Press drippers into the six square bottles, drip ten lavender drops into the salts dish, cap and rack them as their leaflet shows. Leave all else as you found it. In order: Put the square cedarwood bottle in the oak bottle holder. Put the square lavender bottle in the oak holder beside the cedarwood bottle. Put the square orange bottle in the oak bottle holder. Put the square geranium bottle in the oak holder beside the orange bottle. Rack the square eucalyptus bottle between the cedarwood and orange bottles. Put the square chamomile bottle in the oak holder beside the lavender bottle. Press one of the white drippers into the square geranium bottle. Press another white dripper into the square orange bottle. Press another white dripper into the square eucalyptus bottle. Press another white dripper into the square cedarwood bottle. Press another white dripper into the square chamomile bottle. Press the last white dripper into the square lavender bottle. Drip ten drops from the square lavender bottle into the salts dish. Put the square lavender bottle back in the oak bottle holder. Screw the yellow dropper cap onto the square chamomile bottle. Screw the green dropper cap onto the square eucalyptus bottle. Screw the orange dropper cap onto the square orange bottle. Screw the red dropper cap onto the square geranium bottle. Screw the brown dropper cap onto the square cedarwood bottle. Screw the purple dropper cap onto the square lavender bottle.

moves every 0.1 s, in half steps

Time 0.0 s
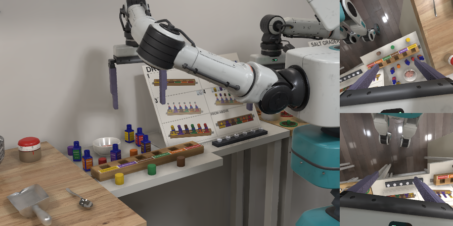C517 R580609620500600500405500470128e653551638 L477593576500600500405500470128e495539504

hold
R500494500 L500494500
R500480500e500482500 L500480500e500482500
R500464500e500464500 L500464500e500464500
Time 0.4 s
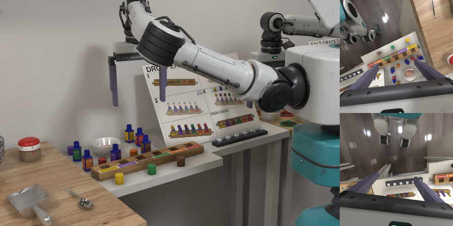C517 R580605620500600500405500470128e653549638 L477589576500600500405500470128e495537504

R500454500e500454500 L500454500e500454500
R500450500e499454499 L500450500e501454501
R500454500e499458499 L500454500e501458501
R500464500e500462500 L500464500e500462500
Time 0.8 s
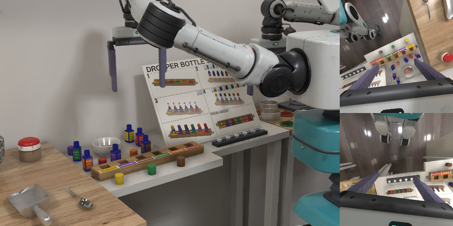C517 R580596620500600500405500470128e653539638 L477580576500600500405500470128e495527504

R500476500e500466503 L500476500e497468497
R500490500 L500490500
hold
hold
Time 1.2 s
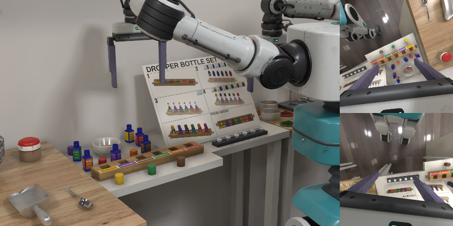C517 R580593620500600500405500470128e653535638 L478577576500600500405500470128e495523504

hold
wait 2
L500500500
L501504499501498499500
L506508497501496496500
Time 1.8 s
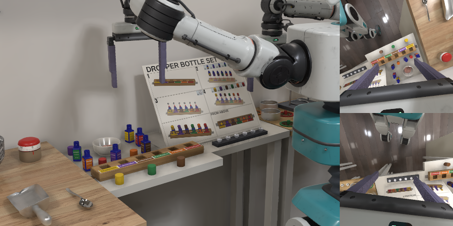C517 R580593620500600500405500470128e653535638 L478577576500600500405500470128e495524504

L507512496503494494500
L510514496503494494500
L516518496503494491500e493528490
L520522497504492490500e490536490
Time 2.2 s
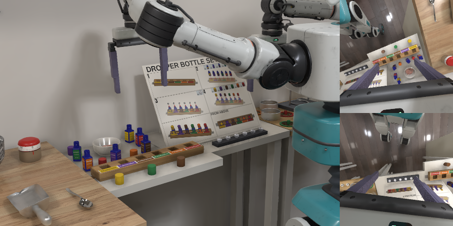C517 R580593620500600500405500470128e653535638 L479580575504600502406505466128e494528501

L520524500504490490500e490536490
L525524503503492489500e489538494
L533526507504494487500e489542497
L538528512504494487500e487546502
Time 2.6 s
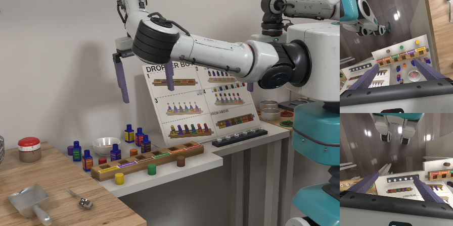C517 R580593620500600500405500470128e653535638 L485585575513599506409514460128e492537499

L543526516503496486500e486546506
L548524522503498486500e486544511
L554520525503498486500e486544517
L558516526501500487500e483546526
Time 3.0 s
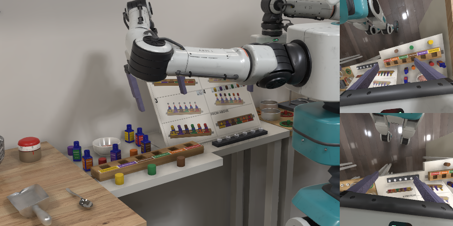C517 R580593620500600500405500470128e653535638 L495591579522597509413524458128e489546502

L560512530501504490500e483538531
L561508532499506493500e485530538
L564504529499506496500
L563500528500508497500
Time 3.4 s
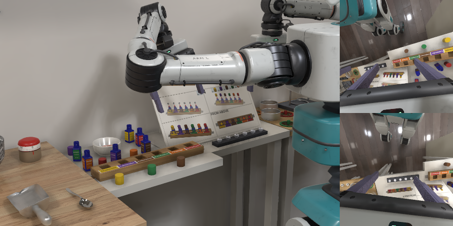C517 R580593620500600500405500470128e653535638 L510593587529595508413530461128e485554510

Re501500499 L560496525499508499500e489508545
L557494519497508503500e492498548
Re500500500 L558490518497508506500e492488551
L550490512497508509500e498484548
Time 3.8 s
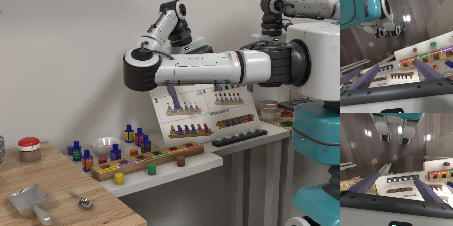C517 R580593620500600500405500470128e653535638 L521592591528596505411528465128e483554521

L540490508497508511500e498480540
L534492505499506513500e500474540
L527490504497504514500e500474537
L521490501497504514500e502470530
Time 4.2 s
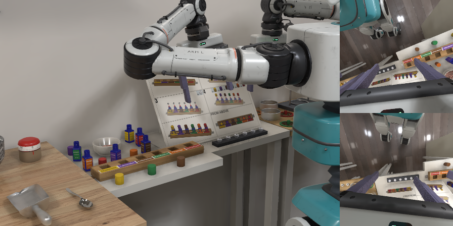C517 R580593620500600500405500470128e653535638 L529590592519598502407519469128e483549530

L516492498499502513500e505472524
L513494496499502513500e504476521
L510494496499500513500e504472516
L506494497500500511500e507470513
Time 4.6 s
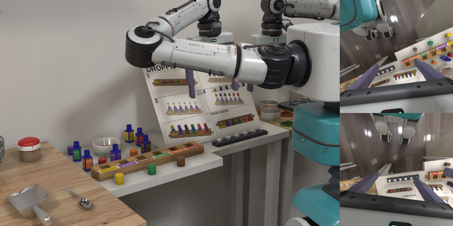C517 R580593620500600500405500470128e653535638 L533589592507600500405507470128e484542535

L503494497499500510500
L501496499499500507500
L501498499500500506500
hold
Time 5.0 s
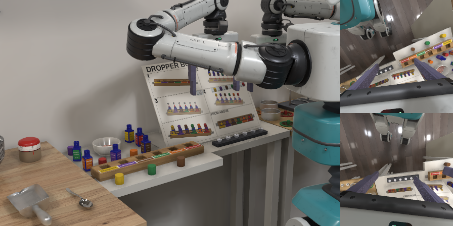C517 R580593620500600500405500470128e653535638 L533588591500600500405500470128e485539537

Le501492496
hold
hold
hold
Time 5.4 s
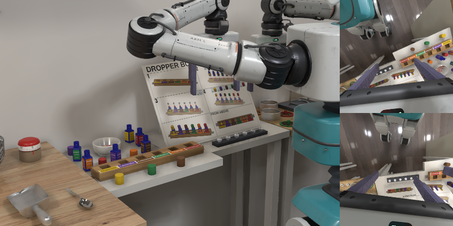C517 R580593620500600500405500470128e653535638 L534588591500600500405500470128e485538537

B502500504
B508500516
L499500501 B517501533
L496500501 B526501549
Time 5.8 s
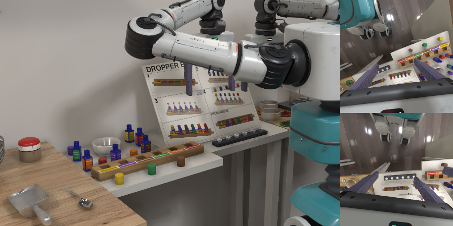C517 R573593622500600500407500463128e647535643 L528587590500600500407500463128e484538533

R496502501 B530501558
B531501559
L501500499 B527502553
B521501541
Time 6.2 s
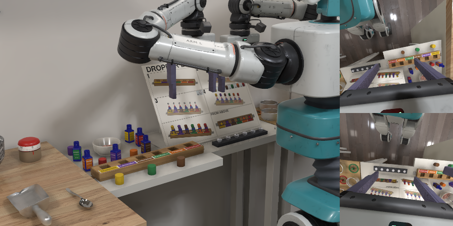C517 R554593624500600500415500448128e622535658 L515588585500600500415500448128e482538521

B512500524
hold
R506498500 L504498501
hold
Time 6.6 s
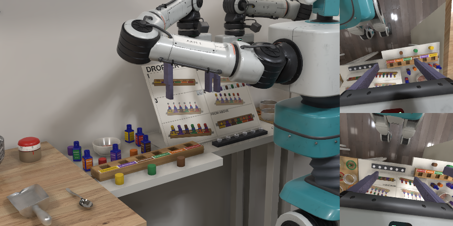C517 R552593624500600500416500446128e617535661 L514587584500600500416500446128e482538519

hold
hold
hold
hold
R503472503500500500460 L486514509500500500460
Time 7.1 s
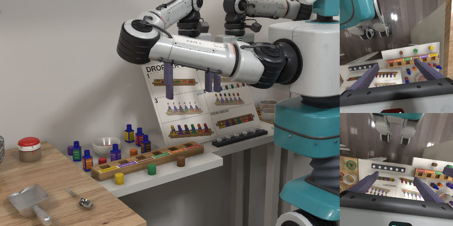C517 R552593624500600500416500446128e617535661 L514587584500600500416500446128e482538519

R507444510500500500460 L471530519500498500460
R520432525500500500460 L452548529500496500460
R534434542e544460509 L441558537501496501460
R547454560499500499460e564462518 L435564540501496501460
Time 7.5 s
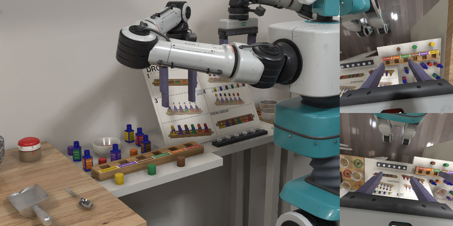C517 R556580630499600500416500446090e623528662 L504597590501600500417500444077e481542520

R557476570499500499460e571484525 L435566540501496501461
R562492574500500500467e572502529 L435566540501496501500
R562498577501500499500e577494522 L434564542501496501500
R560500576e574494516 L435564540501496501500
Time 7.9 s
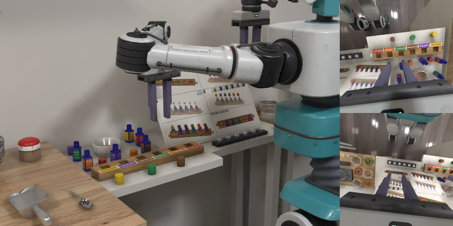C517 R567576644499600500416499446038e639526667 L492610598501600500419500442038e479546525

R560500576e571506516 L441560537501496501500
R560502576e567514515 L454546530501496501500
R560502576 L469528520
R560500573 L485514510
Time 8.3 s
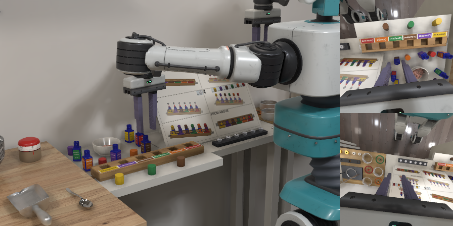C517 R581577661500600500416500446038e655528670 L480621605501600500421500439038e479548530

R555500567e558498498
R542500552e542488494
R527498532
R513500515
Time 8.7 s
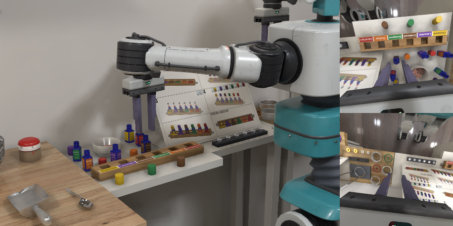C517 R592576674500600500416500446038e664528670 L479622605500600500420500439038e479548530

R503500506
hold
hold
hold
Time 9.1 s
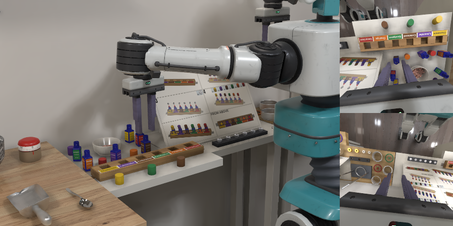C517 R592577675500600500416500446038e665528670 L479622605500600500420500439038e479548530

L500514500
L500530500499500501500
L500540500
L500542500500502500500
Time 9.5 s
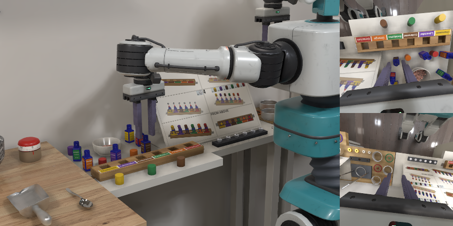C517 R592576675500600500416500446038e665528670 L479627605500600499421499439038e479550531

L501538499
L500526500
L500514500
L500504500
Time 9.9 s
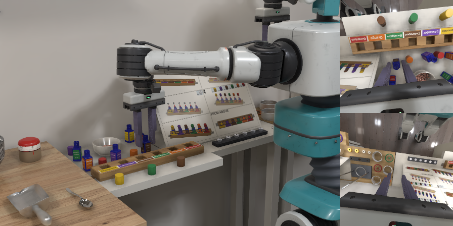C517 R592576675500600500416500446038e665528670 L479634605500600500420500440038e478552532

hold
hold
L500500500500500500462
hold
hold
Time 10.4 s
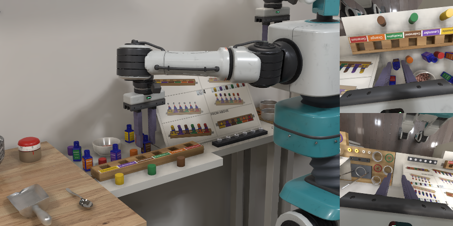C517 R592576675500600500416500446038e665528670 L479634605500600500420500440026e478552532

hold
hold
hold
L500476500
L499454496
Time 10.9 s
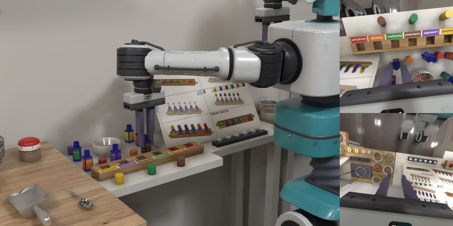C517 R592577675500600500416500446038e665528670 L479632605500600500420500440024e478552531

L495448468500502500500
L492460436500504500500
L489482417500504500500
L488502410499506499500
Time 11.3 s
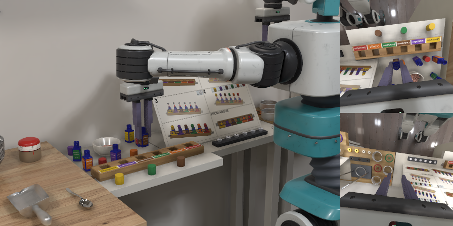C517 R592576675500600500416500446038e665528670 L478624596499600501419500442024e480551518

L491508427
L495506451499504499500
L497504477
L499502493
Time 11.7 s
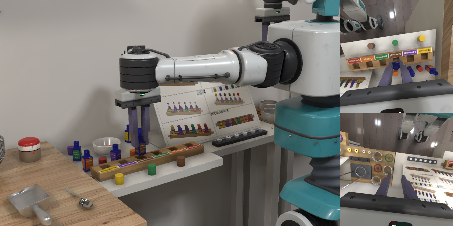C517 R592576675500600500416500446038e665528670 L476625582500600500417500444024e483553507

L500500500
hold
hold
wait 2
L500512500
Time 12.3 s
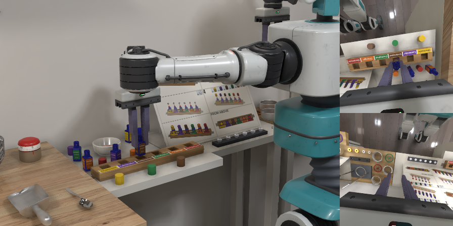C517 R592576675500600500416500446038e665528670 L476626582500600500417500444024e483553507

L500526500501498501500
L500530500
L500524500
L500512500
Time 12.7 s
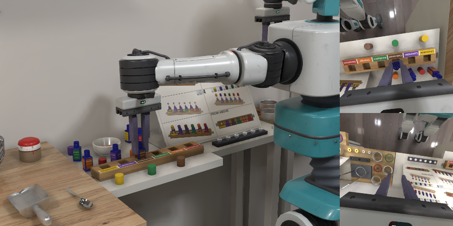C517 R592576675500600500416500446038e665528670 L476631582500600500417500444024e483554507

hold
hold
L500500500500500500514
hold
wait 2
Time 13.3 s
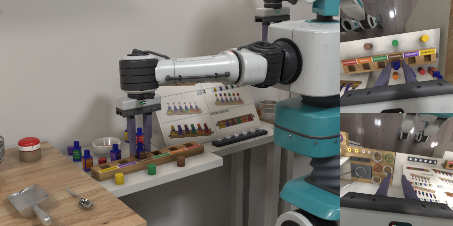C517 R592576675500600500416500446038e665528670 L476631582500600500417500444038e483554507

hold
hold
L499496501
L497472503
L492446503500496500500
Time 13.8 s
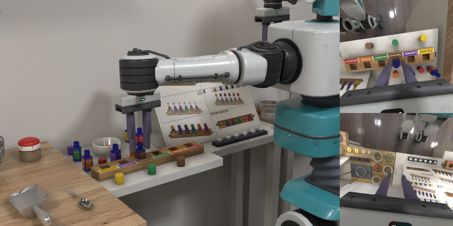C517 R592576675500600500416500446038e665528670 L476629582500600500417500444038e483554507

Re500502500 L469434506500486500500e499480507
L446438512500474500500
L427466518500466500500
L421502518499464499500
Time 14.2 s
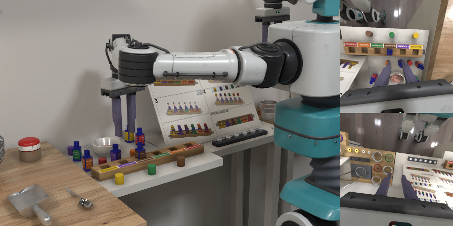C517 R592576675500600500416500446038e664529670 L463617585500600500431500428038e482550511

L442526513500474500500
L470532507500488503500
L490522502500496503500
hold
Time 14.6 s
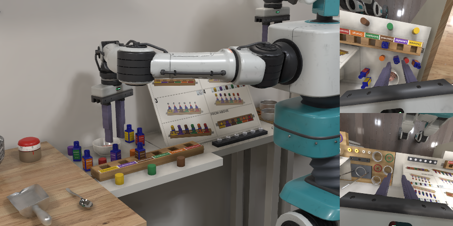C517 R592576675500600500416500446038e664529670 L457622586500600500438500422038e481551515

hold
hold
hold
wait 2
L500514500500496500500
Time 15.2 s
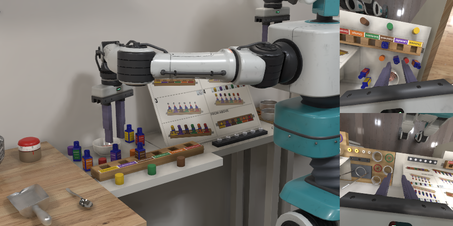C517 R592576675500600500416500446038e664529670 L457622586499600500438500422038e481551515

L499530501499494499500
L497540500499494499500
L497544500500492500500
L499538499
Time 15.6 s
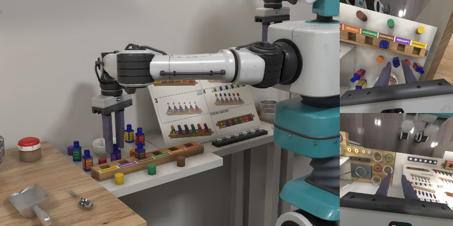C517 R592576675500600500416500446038e664529670 L457632586500600500443500418038e480553516

L500526500500496500500
L500514500
hold
L500500500
hold
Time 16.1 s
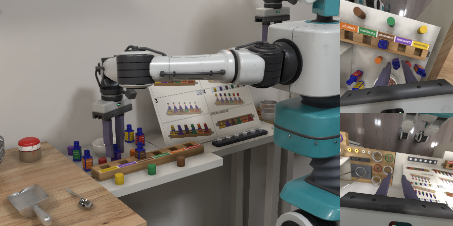C517 R592576675500600500416500446038e664529670 L457634586500600500444500417038e480554516

L500498500500500500462
hold
L500500500
hold
hold
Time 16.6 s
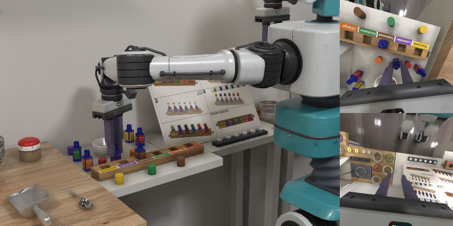C517 R592576675500600500416500446038e664529670 L457634586500600500444500417024e480554516

hold
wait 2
L500484500
L501466499501502499500
L507450490503510500500
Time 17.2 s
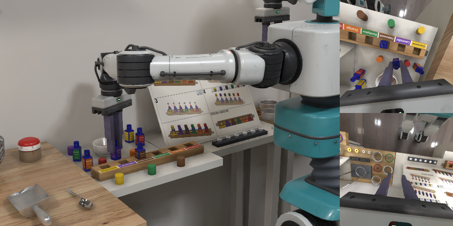C517 R592577675500600500416500446038e664529670 L457630586500600500443500418024e480553515

L515444473500522500500
L525464454499538501500
L532490442499548499500
L526510453499538499500
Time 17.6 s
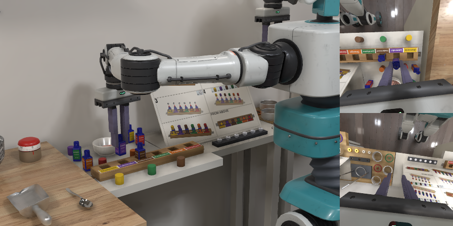C517 R592576675500600500416500446038e664529670 L463623576500600500421500438024e483554505

L515518473499524499500
L506514489
L501504496500502500500
L501500499
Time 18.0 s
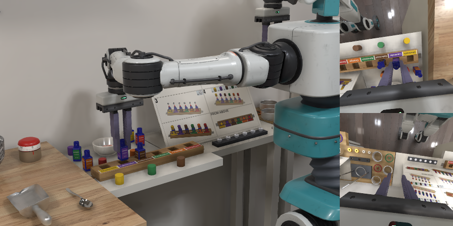C517 R592577675500600500416500446038e664529670 L464625573500600500417500444024e485555501

hold
hold
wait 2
L500512500
L499526501500502500500
